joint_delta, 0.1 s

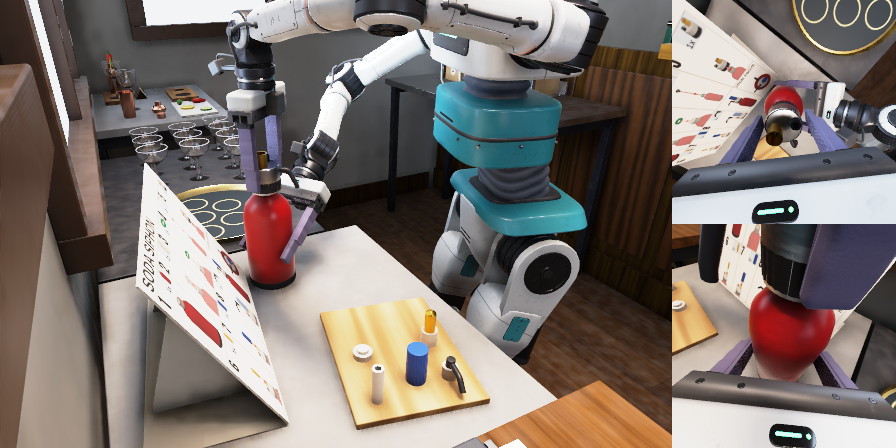R joints 57 20 -94 90 -161 31 -130, 526 106 815, 51 63 -59, 77 -63 0, 93. L joints 104 20 -109 81 105 -79 29, 516 95 965, 0 0 -100, -47 -88 0, 77. Torso joints 389. Base. Camera 487 972 1295, -11 -89 -45, -99 13 -2

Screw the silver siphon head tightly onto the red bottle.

R500501501502500499500490 L500500500500500499500460 B500500500
